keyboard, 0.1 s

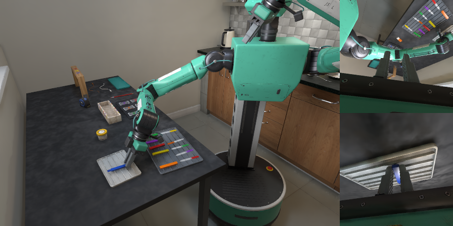R -197 611 701, -46 86 -22, 44 0 -90, 14. L 284 147 832, -39 87 32, -63 1 -78, 24. Camera 638, -1 48 88, 100 3 0

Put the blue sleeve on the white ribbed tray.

R> z15
